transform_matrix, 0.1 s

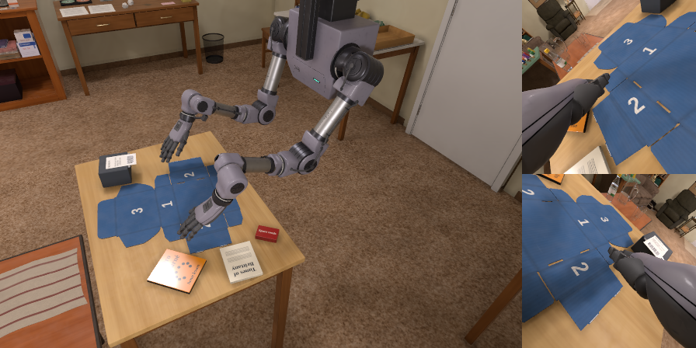R 512 -218 819, -17 3 -99, 97 20 -16, 30, tips 55 104 75, 30 143 97, 5 153 102, -20 145 97, -44 122 85. L 593 214 819, -17 -1 -99, -94 31 16, 27, tips 55 -104 75, 30 -139 102, 5 -153 102, -20 -144 97, -44 -122 85. Base. Camera 873 971 1702, -40 -66 -64, -86 51 2
right matrix: -0.191 0.967 -0.167 0.512 0.980 0.199 0.031 -0.218 0.063 -0.158 -0.986 0.819; gripper: 0.030; thumb: 0.055 0.104 0.075; index: 0.030 0.143 0.097; middle: 0.005 0.153 0.102; ring: -0.020 0.145 0.097; little: -0.044 0.122 0.085
left matrix: -0.303 -0.938 -0.169 0.593 -0.951 0.309 -0.009 0.214 0.061 0.158 -0.986 0.819; gripper: 0.027; thumb: 0.055 -0.104 0.075; index: 0.030 -0.139 0.102; middle: 0.005 -0.153 0.102; ring: -0.020 -0.144 0.097; little: -0.044 -0.122 0.085
base: 0.000 0.000 0.000

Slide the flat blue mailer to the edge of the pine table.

right matrix: -0.191 0.967 -0.166 0.512 0.980 0.198 0.031 -0.217 0.063 -0.157 -0.986 0.816; ring: -0.020 0.144 0.098; little: -0.044 0.122 0.086
left matrix: -0.303 -0.938 -0.169 0.593 -0.951 0.309 -0.009 0.214 0.061 0.158 -0.986 0.816; gripper: 0.028; index: 0.030 -0.141 0.099; middle: 0.005 -0.154 0.102; ring: -0.020 -0.144 0.098
